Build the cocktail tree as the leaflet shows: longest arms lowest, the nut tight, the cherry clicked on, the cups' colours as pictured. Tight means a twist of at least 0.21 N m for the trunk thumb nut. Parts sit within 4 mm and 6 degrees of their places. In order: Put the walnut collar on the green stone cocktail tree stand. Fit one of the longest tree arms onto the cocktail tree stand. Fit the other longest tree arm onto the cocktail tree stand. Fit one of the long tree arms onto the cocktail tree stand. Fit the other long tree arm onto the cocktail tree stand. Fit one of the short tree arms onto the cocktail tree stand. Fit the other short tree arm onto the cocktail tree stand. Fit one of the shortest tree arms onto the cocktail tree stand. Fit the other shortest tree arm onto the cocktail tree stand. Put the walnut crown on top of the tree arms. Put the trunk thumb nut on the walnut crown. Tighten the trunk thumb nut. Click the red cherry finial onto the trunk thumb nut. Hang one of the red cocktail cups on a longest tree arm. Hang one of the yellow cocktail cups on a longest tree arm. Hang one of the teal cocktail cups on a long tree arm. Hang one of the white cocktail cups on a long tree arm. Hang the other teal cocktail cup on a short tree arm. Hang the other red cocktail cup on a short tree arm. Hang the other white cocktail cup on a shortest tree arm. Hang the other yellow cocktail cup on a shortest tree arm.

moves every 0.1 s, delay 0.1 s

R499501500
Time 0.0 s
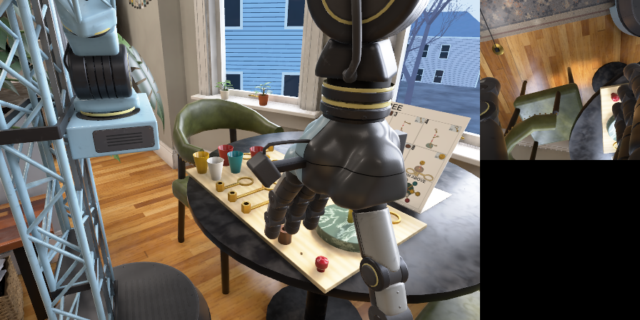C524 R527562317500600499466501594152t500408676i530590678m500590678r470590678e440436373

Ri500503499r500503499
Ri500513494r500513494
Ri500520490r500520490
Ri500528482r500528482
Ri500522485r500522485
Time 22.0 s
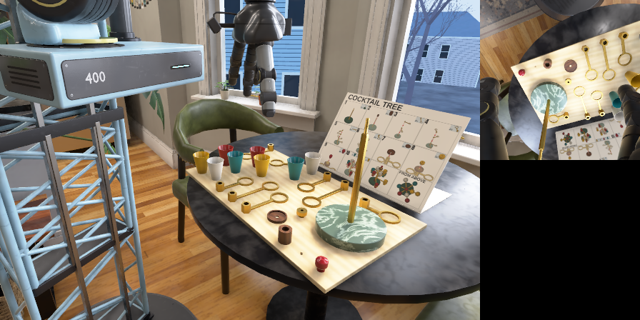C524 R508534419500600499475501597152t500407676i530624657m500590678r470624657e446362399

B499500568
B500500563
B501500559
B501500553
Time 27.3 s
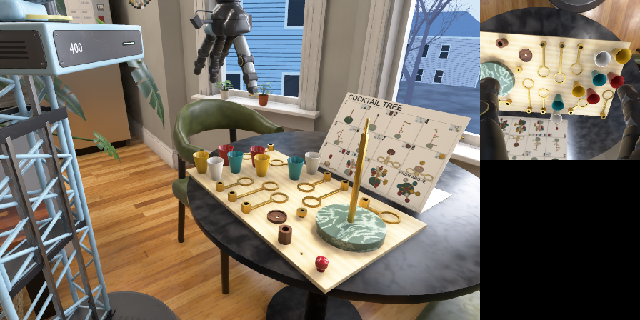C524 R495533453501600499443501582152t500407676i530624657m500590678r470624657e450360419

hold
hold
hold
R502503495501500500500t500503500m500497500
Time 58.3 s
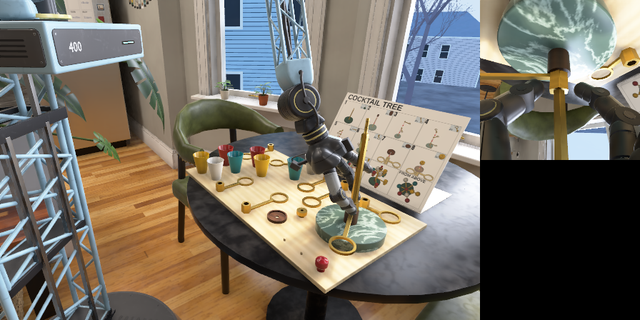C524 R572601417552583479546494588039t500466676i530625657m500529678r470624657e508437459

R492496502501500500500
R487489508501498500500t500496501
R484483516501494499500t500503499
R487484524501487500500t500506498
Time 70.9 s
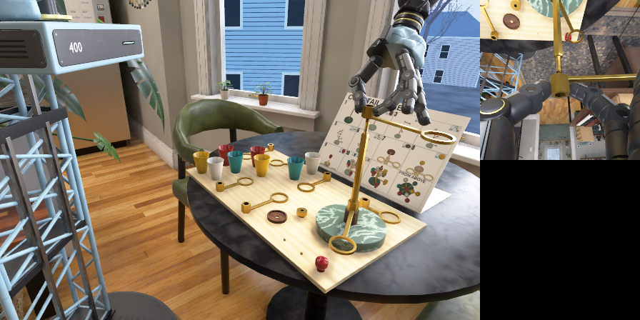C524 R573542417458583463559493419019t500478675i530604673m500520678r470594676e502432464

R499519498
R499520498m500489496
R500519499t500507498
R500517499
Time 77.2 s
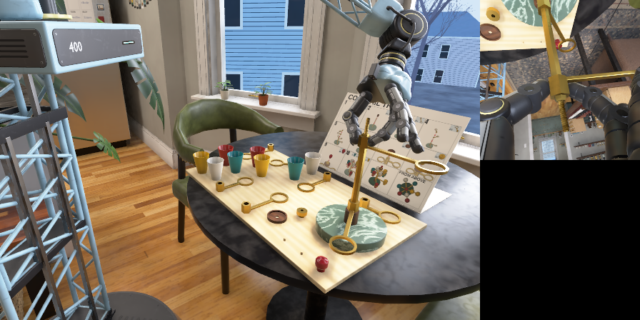C524 R574560417462577449561480424020t500476676i530603674m500519676r470595677e503447472

R500510499
R500519499t500511497m500482493e499524511
R500526499t500509497m500485494
R500530499
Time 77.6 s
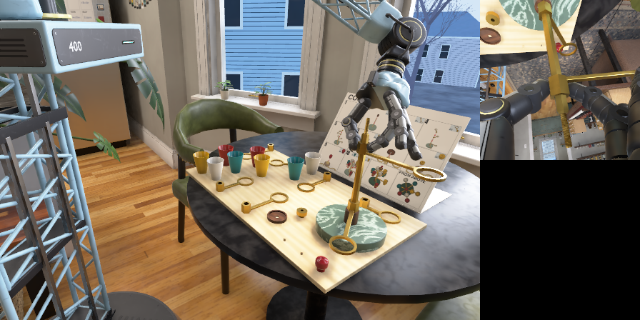C524 R574567417462577449561480424019t500476676i530603674m500518676r470595677e504453472

R500532499
R500532499m500484493
R499533499t500508497m500486494
R499532499t500509497m500484493
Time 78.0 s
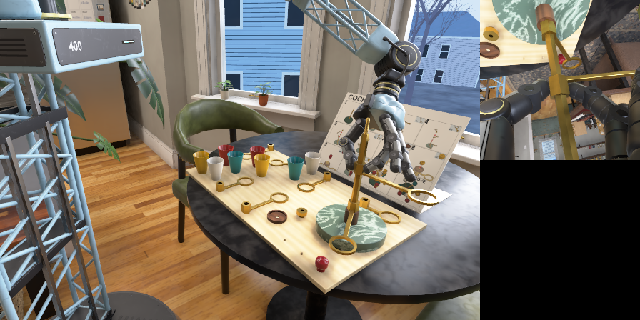C524 R574580417462577449561480424019t500476676i530603674m500518676r470595677e507462471

R500532499t500512496m500481492
R500530499t500514495m500477490
R499527499t500512496m500480491r500499500e498528506
R499521500t500508497m500485494e496524507
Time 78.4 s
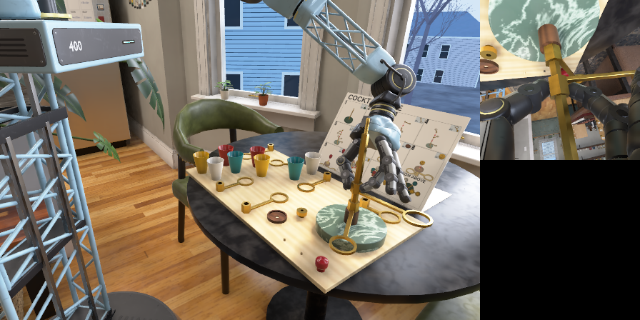C524 R574591417462577449562480424019t500476676i530603674m500518676r470595677e508469469

R499516500e497521506
R499510499t500511496m500482492e497516506
R500506499t500513496m500478490r500501500
Rt500516495m500474488
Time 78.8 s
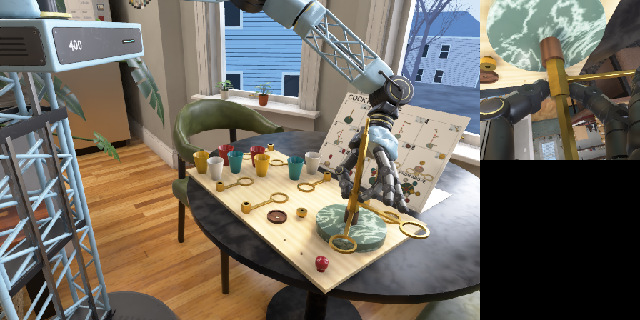C524 R574597417462577449561480424019t500476676i530603674m500519676r470594677e509475469

Rt500518493m500471485
Rt500520492m500468483
Rt500521492m500466482
Rt500516494i500504498m500474488
Rt500505499i500502499m500491497
Rt500499500i500499500m500500501
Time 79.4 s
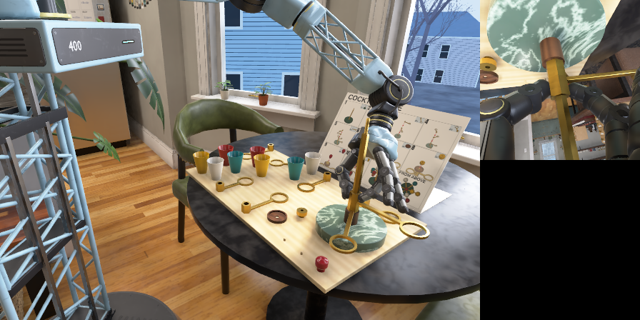C524 R574597417462577449561480424019t500477676i530604673m500518676r470595677e509475469

Ri500498501m500501500
Rt500499500
R499504499t500499500m500500499
R499503499t500496500i500503498m500503500r500504498
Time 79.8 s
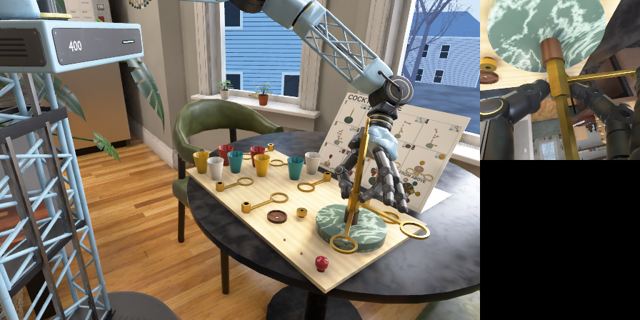C524 R574597417462577449561480424022t500475676i530603673m500521676r470595677e509475469

Rt500493500i500509494m500507501r500512493
Rt500494500i500514490m500509502r500517491
Rt500497500i500514490m500510503r500519488
Ri500513490m500509503r500517488
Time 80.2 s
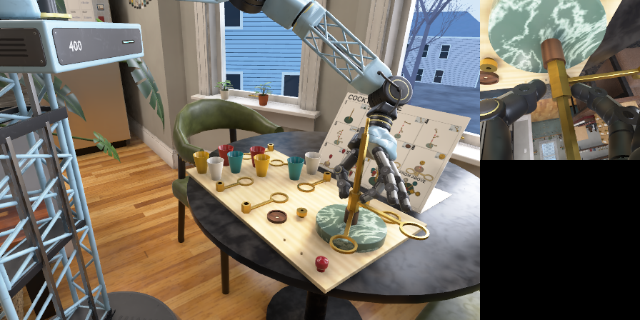C524 R574597418462577449561479424033t500469676i530613667m500526676r470608669e508475469

Ri500509493m500508503r500512491
Rr500508493
Ri500503497r500504496
Rr500502498
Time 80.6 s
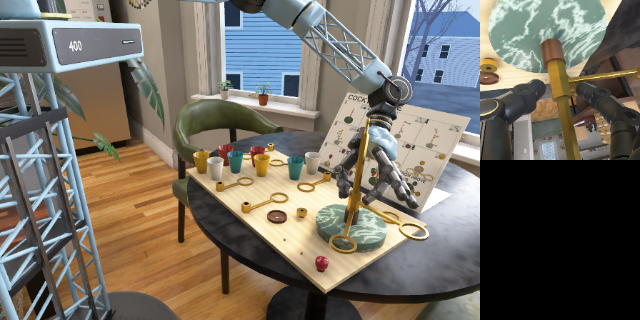C524 R574597418463577449561479424040t500469676i530623659m500532679r470622659e508475469

R500501497502500501500m500502501
R502498499506500505500i500504497r500501499
R505493502510500508500m500501501
R511488510509499506500i500503497m500499500
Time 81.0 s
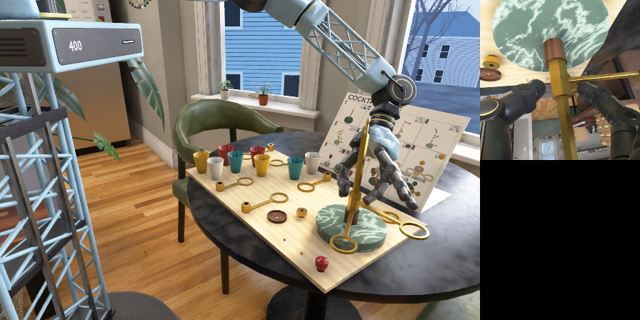C524 R575596419458578454563489423042t500469676i530624658m500534680r470624657e511474464

R512484522504497502500i500501499m500496499
R505488538501492500500
R495495548501488499500m500496499
R486501554501486499500e471501550
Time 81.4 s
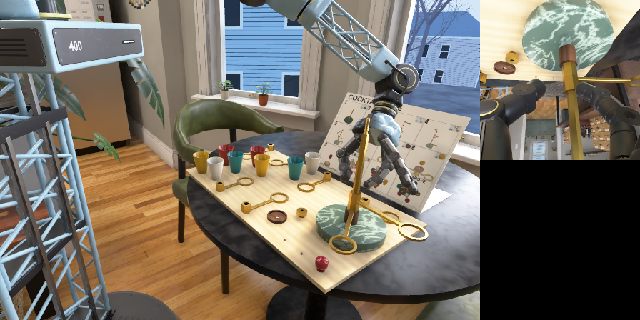C524 R576591434461579453571493430038t500469676i530625657m500530679r470624657e508470470

R482503556501484499500e466503553
R480505557501483500500
R480505556501484500500
R480504556501484500500
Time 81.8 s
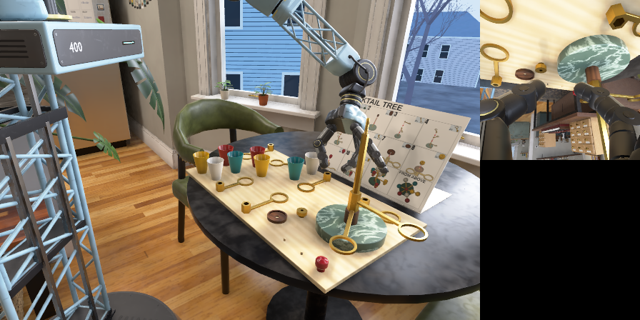C524 R568593458474580446585493449037t500469676i530625657m500529678r470624657e493465489

R480505556501484499500
R480506557501484499500
R480505557501484500500e465518534
R481505556501484500500
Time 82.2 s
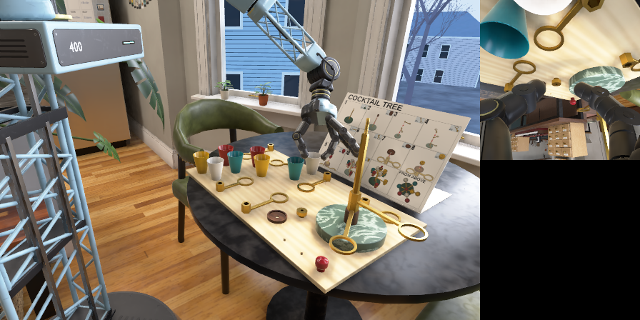C524 R558595482488581443595493470037t500469676i530625657m500529678r470624657e478463503

R480505556501484500500
R480505556502484500500
R481505556502484500500
R481506556501483500500
